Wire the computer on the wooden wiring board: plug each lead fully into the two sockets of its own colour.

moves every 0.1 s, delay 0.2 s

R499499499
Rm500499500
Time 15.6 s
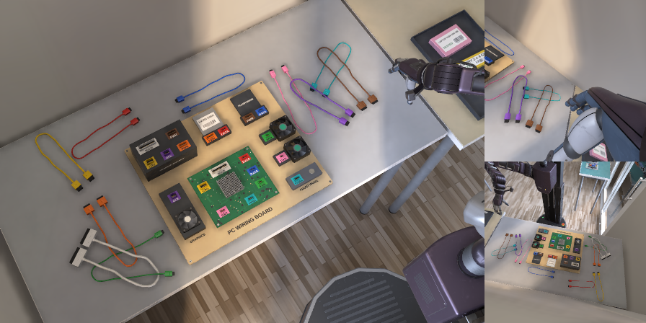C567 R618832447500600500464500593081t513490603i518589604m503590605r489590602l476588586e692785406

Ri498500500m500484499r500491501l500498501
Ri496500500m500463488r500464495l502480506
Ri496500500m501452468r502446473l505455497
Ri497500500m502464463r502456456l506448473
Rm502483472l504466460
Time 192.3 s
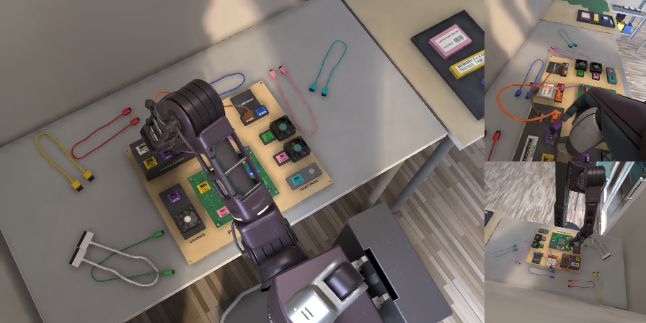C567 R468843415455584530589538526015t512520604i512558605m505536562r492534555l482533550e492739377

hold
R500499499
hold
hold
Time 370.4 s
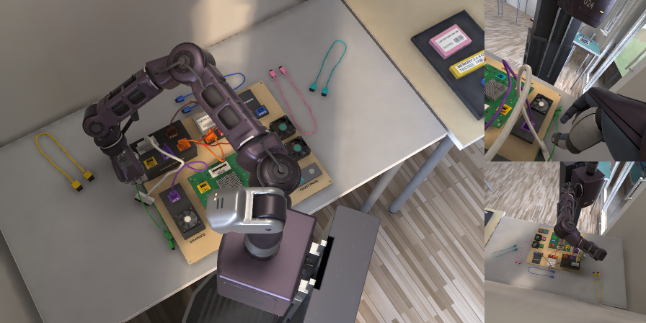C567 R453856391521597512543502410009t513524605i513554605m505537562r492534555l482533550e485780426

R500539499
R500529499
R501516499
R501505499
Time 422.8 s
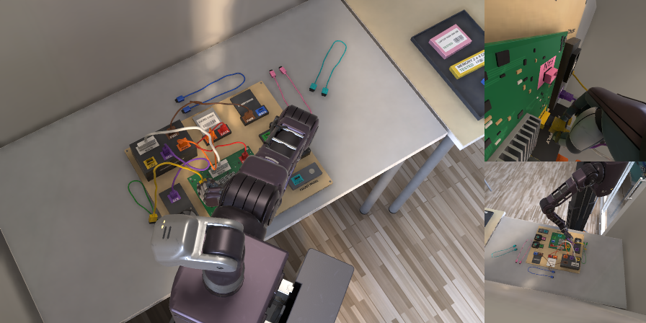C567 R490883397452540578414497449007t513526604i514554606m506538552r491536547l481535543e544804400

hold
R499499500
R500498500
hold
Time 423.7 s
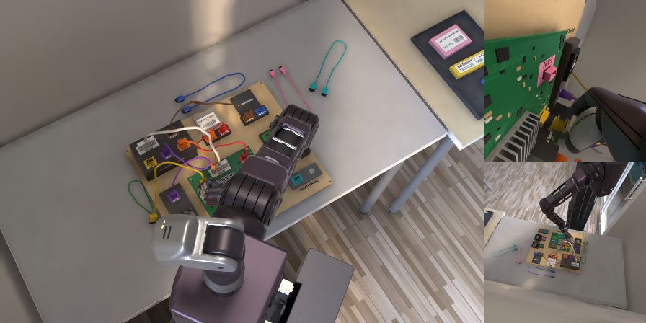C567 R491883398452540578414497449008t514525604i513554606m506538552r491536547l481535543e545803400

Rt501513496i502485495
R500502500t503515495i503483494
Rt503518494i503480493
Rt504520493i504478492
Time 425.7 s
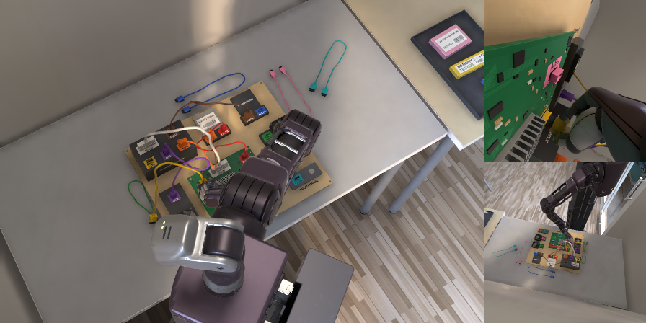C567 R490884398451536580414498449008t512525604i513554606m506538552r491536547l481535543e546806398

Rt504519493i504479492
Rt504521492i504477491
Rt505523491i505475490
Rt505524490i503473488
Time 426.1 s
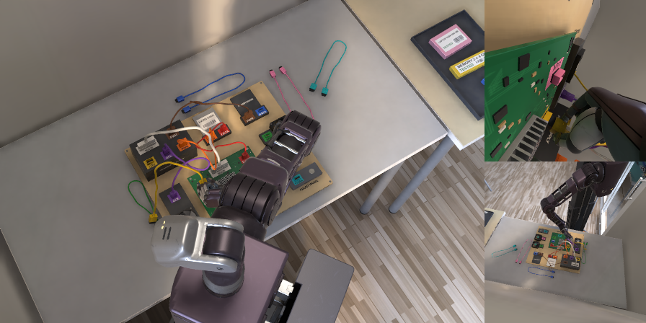C567 R490884398451535580414498449007t512526604i514554606m506538552r491536547l481535543e546806398

hold
hold
hold
R500501498
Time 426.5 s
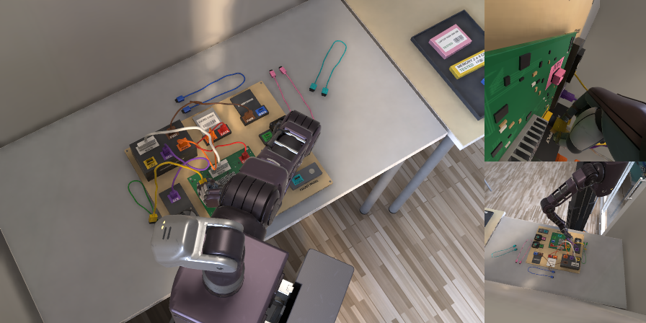C567 R490884398451535580414498449007t512526604i513554606m506538552r491536547l481535543e546806398

R501501498
R501501497
hold
hold
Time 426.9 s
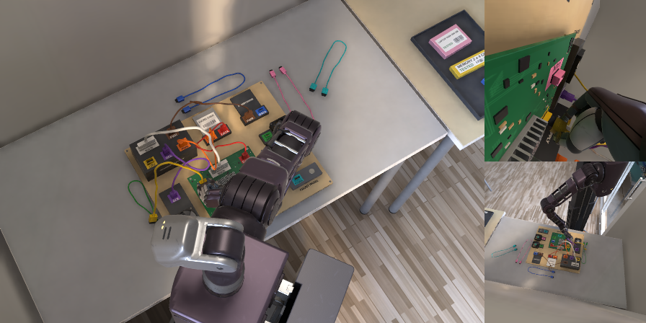C567 R491884397451535580414498449007t512526604i513554606m506538552r491536547l481535543e546806398

hold
R500500498
R500498499
R499498500
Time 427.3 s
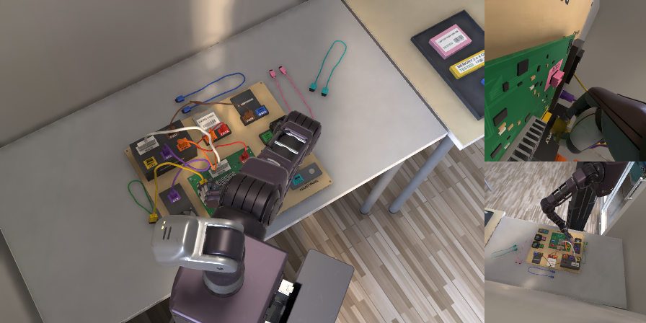C567 R491884397451535580414498449007t511526604i513554606m506538552r491536547l481535543e546806398

R497499502
Rt504517494i503481493
Rt503511497i502487496
hold
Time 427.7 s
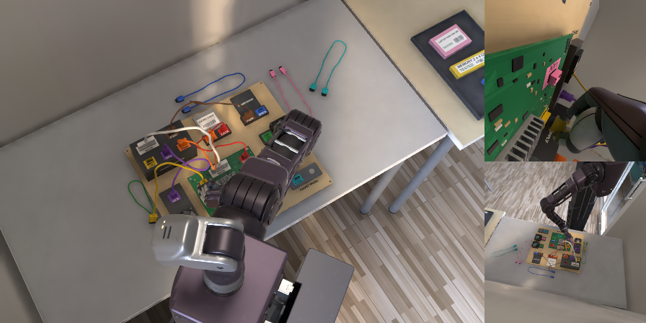C567 R490883397451536580414498449007t513526604i513554606m506538552r491536547l481535543e546805398

hold
R499499499
R499498499
R499498500
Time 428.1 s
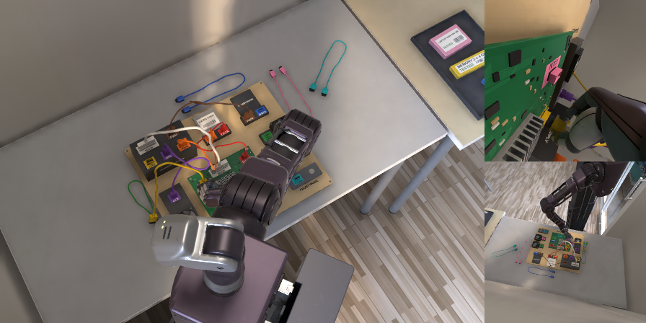C567 R490883397451536580414498449008t514525604i513554606m506538552r491536547l481535543e546805398

R499499501
Rt500512496
hold
hold
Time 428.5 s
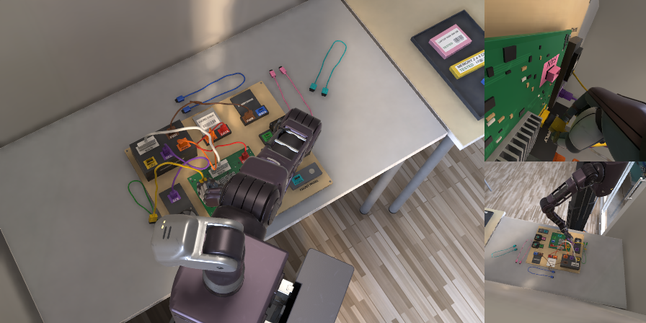C567 R490883398451536580414498449008t515525604i513554606m506538552r491536547l481535543e546805399

R499500499502499499500
R498500499503499497500
R498501499504499496500
R498500499504499497500
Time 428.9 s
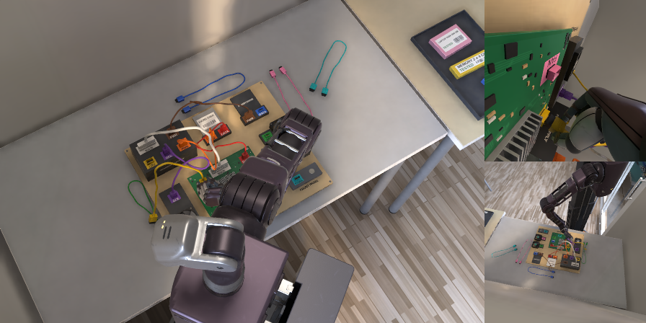C567 R490883398451535580414499448008t514525604i513554606m506538552r491536547l481535543e546805399

R499500499503499498500
hold
hold
hold
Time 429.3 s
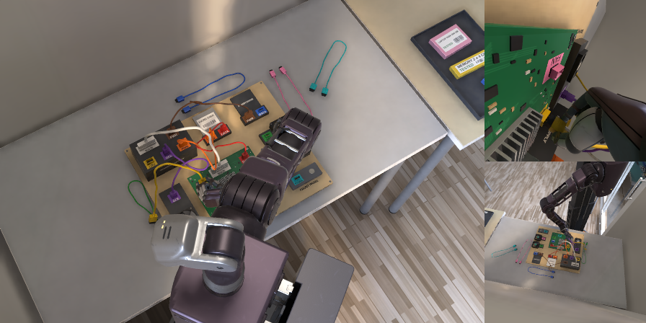C567 R490883398452533581415505447008t514525604i513554606m506538552r491536547l481535543e546805399

R499501500
R499502499t499512497
R499502499
R500502499
R500502499
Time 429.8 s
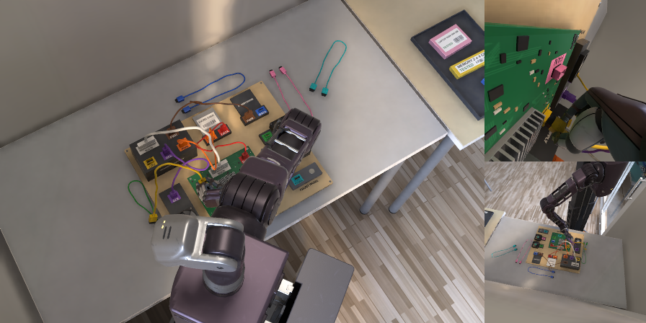C567 R490884398451533581415505447008t513525604i513554606m506538552r491536547l481535543e546805399

R500502499
Rt503514496i503484495
Rt503516494i503481493
Rt504519493i504479492
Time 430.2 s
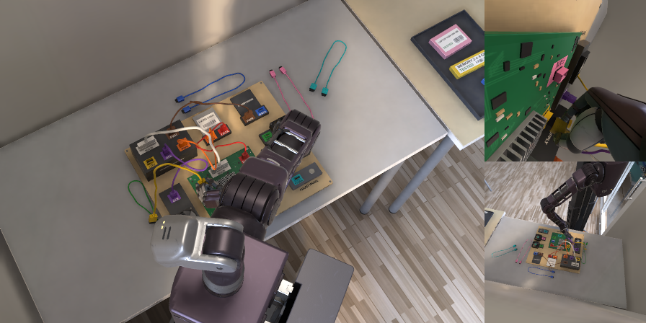C567 R490884397451533581415505447007t511526604i513554606m506538552r491536547l481535543e546806398

Rt504521492i504476491
R500501500500500500500t505524490i505473488
R501501500499500502500
R502501500497500504500t505522491i503472487
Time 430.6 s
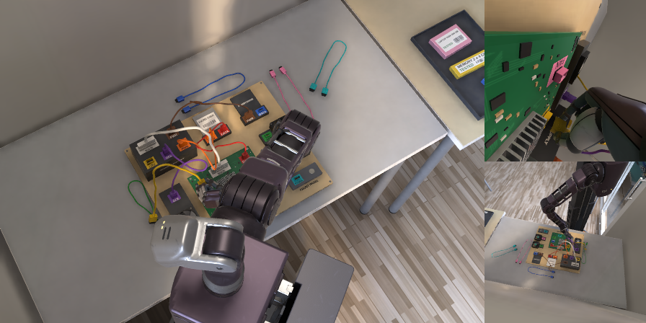C567 R490884397451533581415505447006t512527604i516555606m506538552r491536547l481535543e546806398

R501501500497500505500i504473488
R500501499497500504500
R500502499498500502500
R500502499499500501500
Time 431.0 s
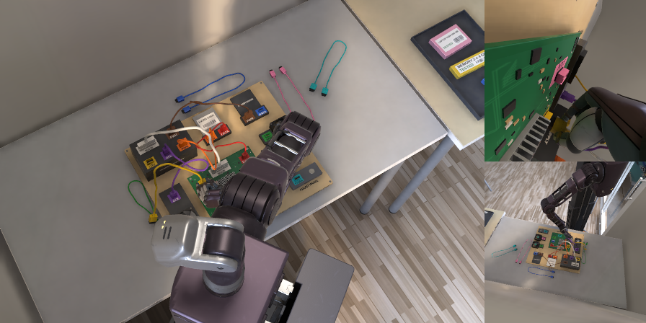C567 R490884398449533580415498447006t511527604i513554606m506538552r491536547l481535543e546807398

R499502499
hold
hold
hold
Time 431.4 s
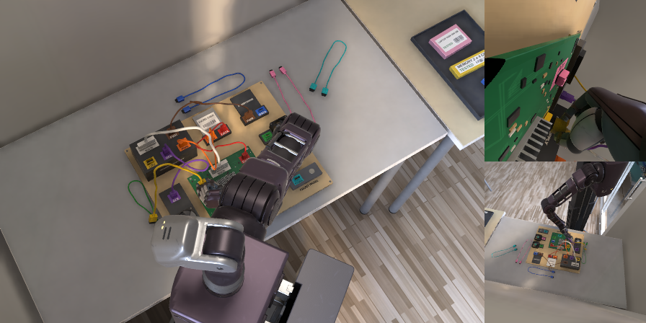C567 R490885397449533579415496447006t510527604i513554606m506538552r491536547l481535543e546807397

R501501499499500499500t507523490
hold
R502502499498500499500
R502502499498500498500
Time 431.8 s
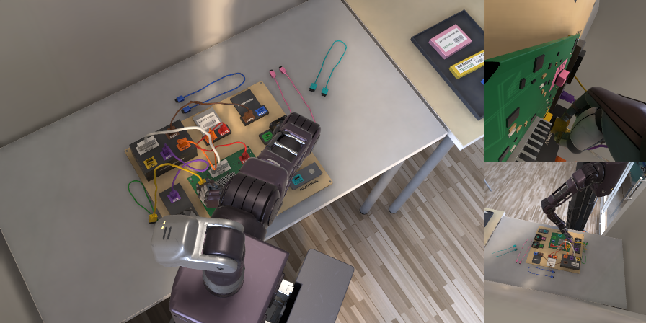C567 R490885397449534579415496447006t511527604i513554606m506538552r491536547l481535543e546807397

R502503499498500498500
R501503499497500498500
R501503500t508522491
R501503500
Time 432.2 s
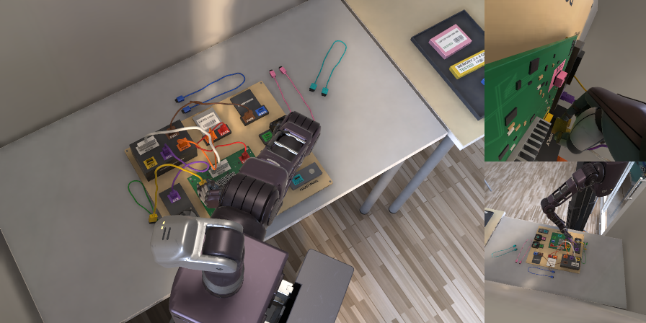C567 R491885397449536578415496447006t510528603i513555606m506538552r491536547l481535543e546806398

hold
hold
R501501501494500496500t509520492i505475490
R500500502488500494500t509519493i504476491
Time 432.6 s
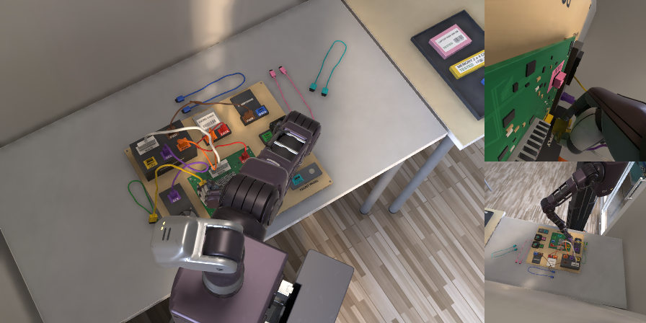C567 R491885397449537578415496447006t510527603i513555606m506538552r491536547l481535543e546806398

R499499503485499493500t508518493i504477491
R499499502484499493500t508517494i504478492
R499500502484499493500
R500500501485499493500
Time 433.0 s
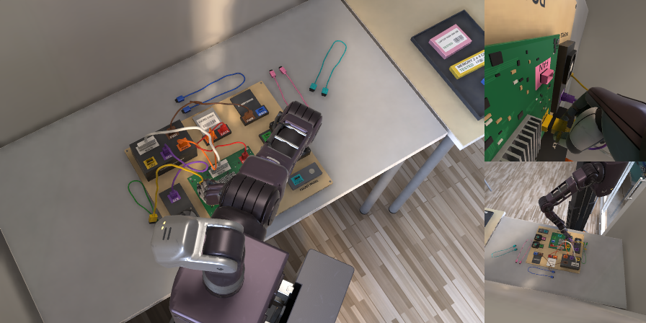C567 R491884398452555569415493447006t512527604i513555606m506538552r491536547l481535543e546799403

R500501500490499495500t507517494i504479492
hold
hold
R501502498499500500500
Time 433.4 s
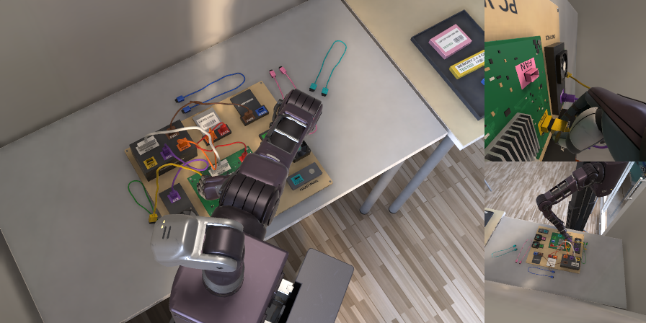C567 R490884398456566560415491447007t513527604i513554606m506538552r491536547l481535543e545794405

R501502498
hold
Rt506520493i503475490
R501503497t507530485i506466482m500500501
R500505497t507533483i507464480
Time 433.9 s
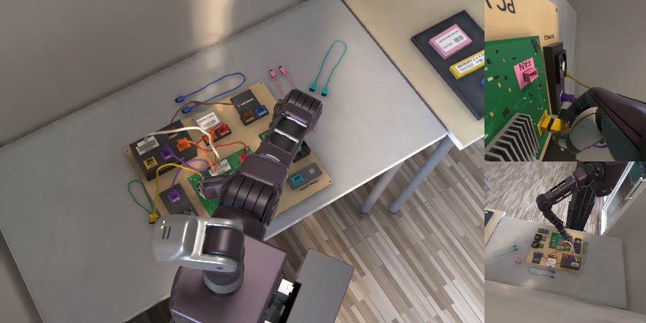C567 R490884398455566560415490448007t513527604i514554606m506538552r491536547l481535543e545794405

R500505497
R500505497500500498500
R500505497
hold
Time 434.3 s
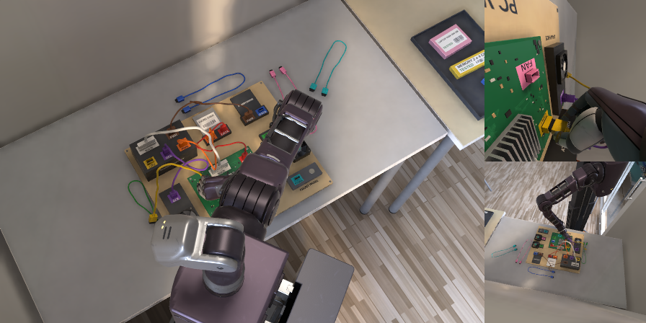C567 R490885398455566560415490448006t512527604i513554606m506538553r491536547l481535543e545795405

hold
R501506498498499501500
R501507498497499502500
R501508497497500502500t511533483m499500499
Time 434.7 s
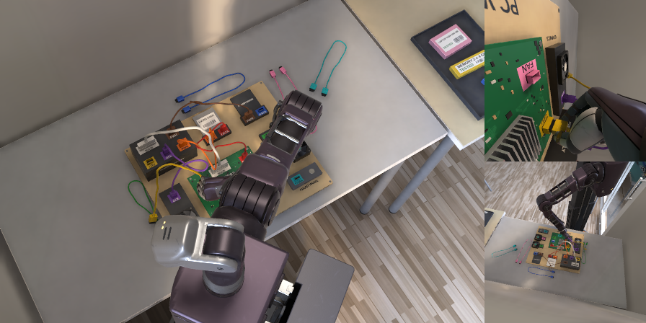C567 R490885398456566561415491447006t511527604i513554606m506538553r491536547l481535543e545795405

R500509497497500502500
R500508498497500501500t508532483i508463479
hold
R500505498
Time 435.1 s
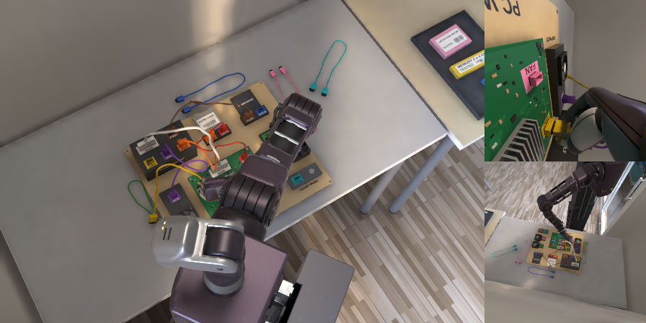C567 R491887397452566558416486448006t509527603i513554606m505538552r491536547l481535543e545797404

hold
hold
R499506498
R499507499
hold
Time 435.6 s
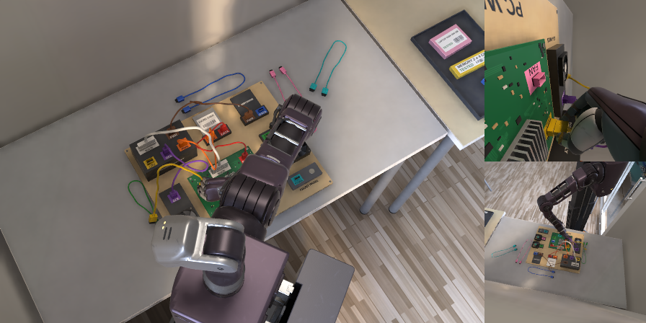C567 R491887397452566558416485448005t507528603i513554606m505538552r491536547l481535543e545798404

R499505499
R499501499
R498496500
hold
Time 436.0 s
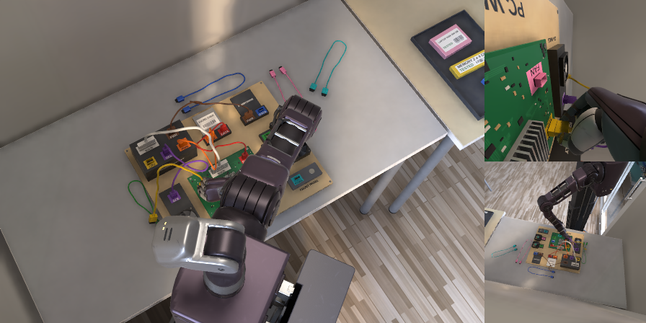C567 R491887397452566558416485448005t506528603i513554606m505538552r491536547l481535543e545797404

hold
R499499499t506526489i506469485
Rt504518494i504477491m500501500r500501499
R499499499t503511497i502485495
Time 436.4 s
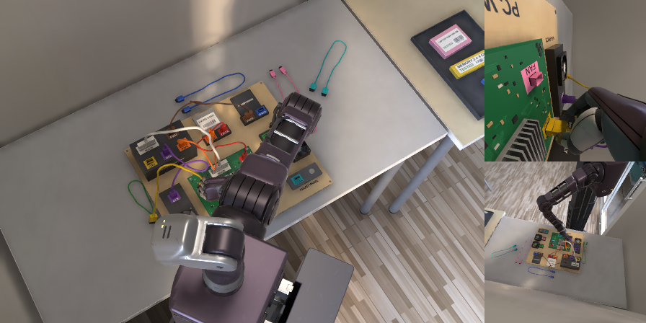C567 R491886397453567558416485448006t509527603i513554606m505538552r491536547l481535543e545796404

Rt501504499i501495499m501500500r500500499
R500499499t500500499i500501500m500499500r500499500
R503494494t500498500i500503500
R506488487t500496500i500505500
R509482480t502489500i500511499m500498503r500499503l500499503
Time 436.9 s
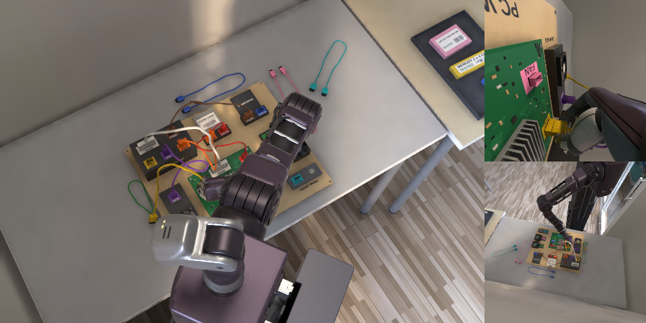C567 R491886397453567558416485448009t509525604i513555606m505538552r492536546l481535542e545796404

R511478476t503490500i500508499m500500506l500499502
R509474475m500500507r500499506l501498505
R507474476t502498501m500501506r500500504l500499502
R505479481m500500505r500500503l501498503
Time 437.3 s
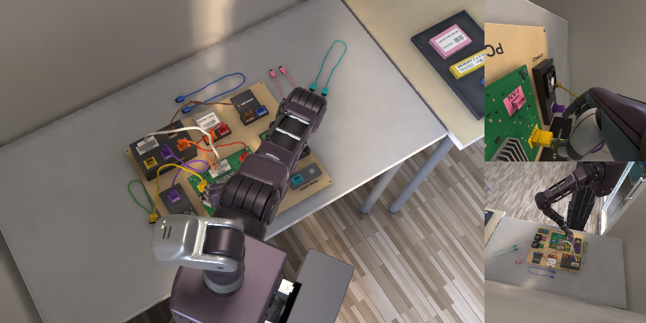C567 R495876388453567558416485448023t511515604i513565605m505537557r492535550l481534545e548791406

R503485486i500499500r500500502l501499502
R501492493
Rr500500502
Rl500500501
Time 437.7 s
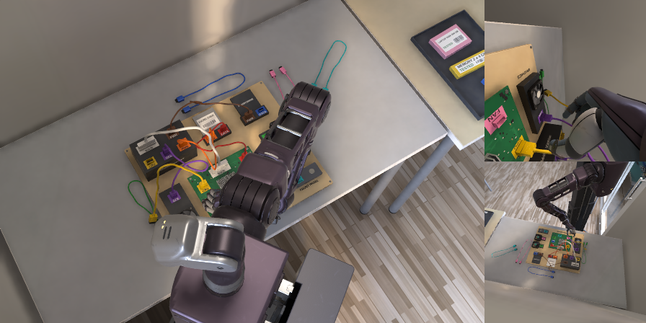C567 R497870382453567558416485448023t512514605i513564605m505536562r492534553l482532548e549788406

hold
R498499499r500499501
R498489499l500501501
R499477499
R500465499
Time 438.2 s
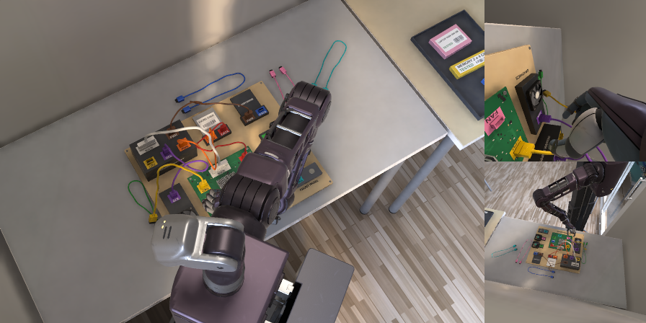C567 R497869382453567557416485448023t512515605i513564605m505536562r492534555l482532549e549787406

R499458500
R499453500
R499454499
R499464499
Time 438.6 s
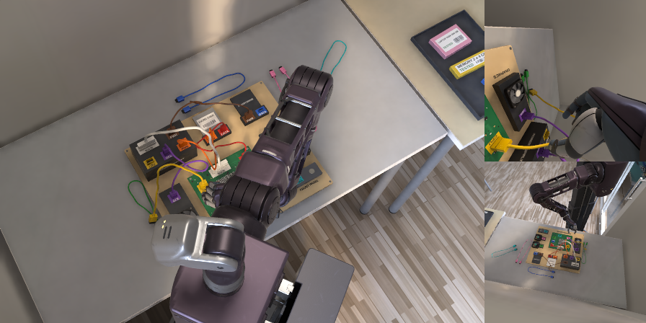C567 R497854382453567557416485448023t512515605i513564605m505536562r492533555l482533550e549776410

R498474499
R498487500
R499495500
hold
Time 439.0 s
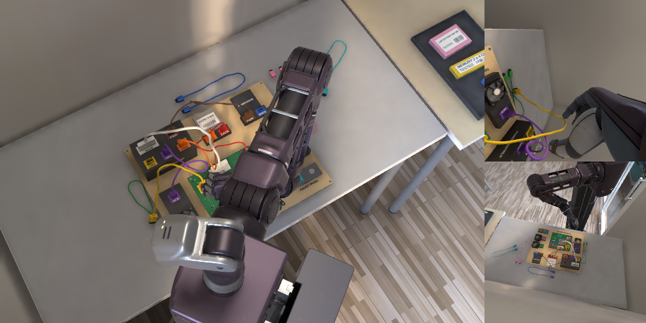C567 R497840382453567557416486448023t512515605i513564605m505536562r492533555l482533550e546761412

hold
hold
B499501506
B499502515
B498504526
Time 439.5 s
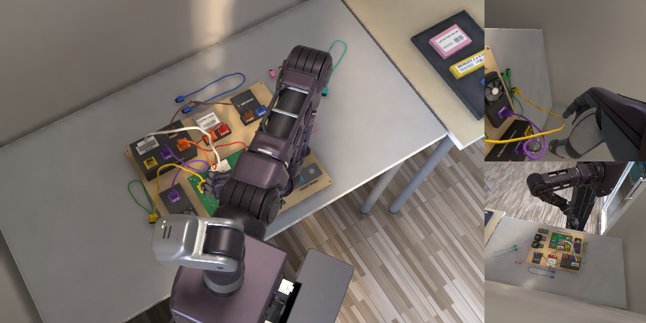C567 R497840382452567557416485448023t512515605i513564605m505536562r492533555l482533550e545761412

B497505537
B495507547
B495508555
B494509563
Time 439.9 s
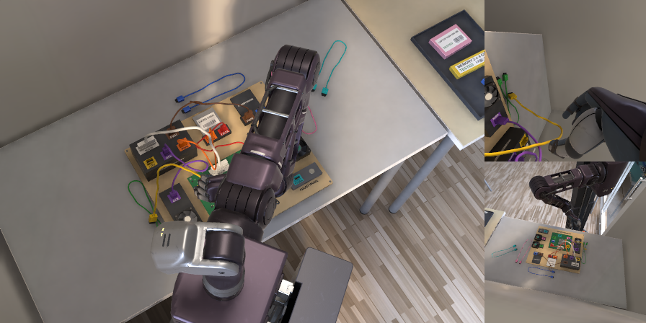C567 R491840379449567554420485442023t512515605i513564605m505536562r492533555l482533550e538761412

B494509568
B493510573
B492511578
B492511580
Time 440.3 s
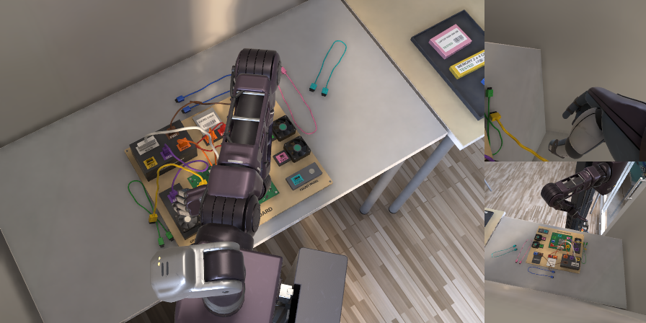C567 R476840367438567542434485427023t512515605i513564605m505536562r492533555l482533550e511761409

R500500498 B493511580
B493511579
B493511576
B493510573
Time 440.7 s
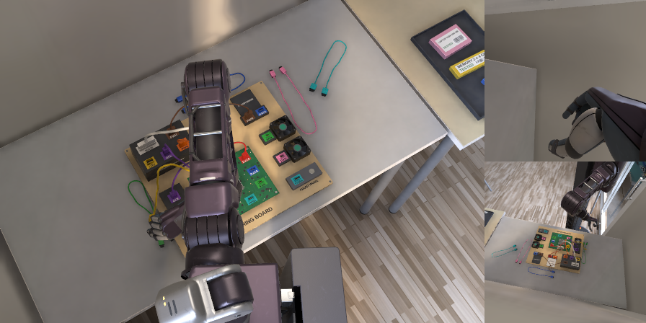C567 R463840352431567528451485414023t512515605i513564605m505536562r492533555l482533550e492761402

B493509567
B494508561
B495508553
B496506544
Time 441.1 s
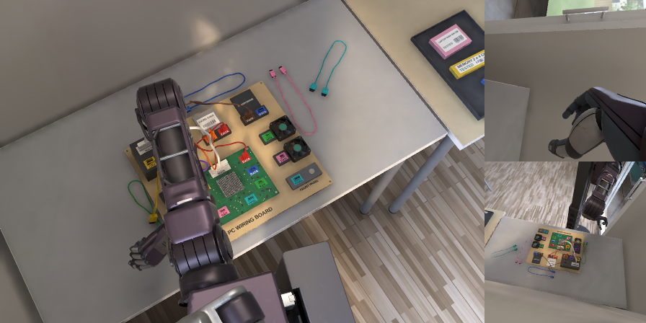C567 R453840335427567513470485406023t512515605i513564605m505536562r492533555l482533550e471761389

B497505534
B498503524
B499502513
hold
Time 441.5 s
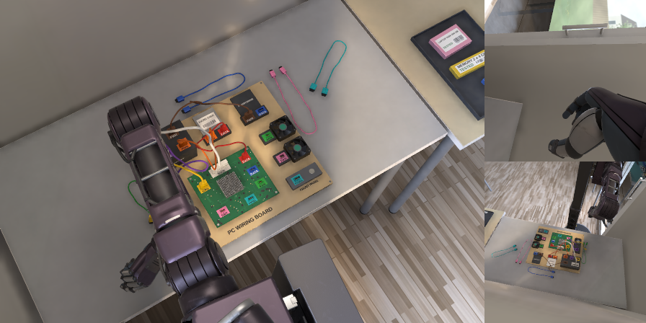C567 R449840323426567503483485402023t512515605i513564605m505536562r492533555l482533550e459761379

hold
hold
hold
hold
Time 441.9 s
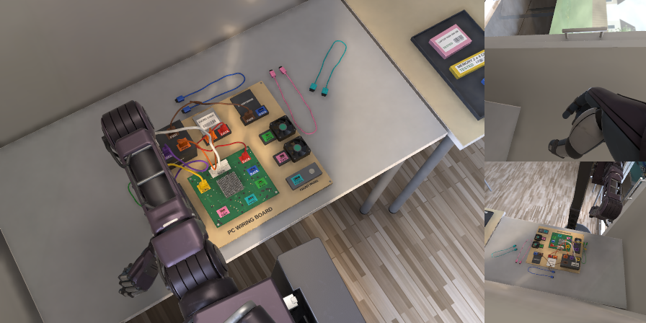C567 R449840321425567501486485402023t512515605i513564605m505536562r492533555l482533550e457761378

R500502499
R500508499e500507500
R500516499e500515500
R500523499e499522500
R500527499e500526500
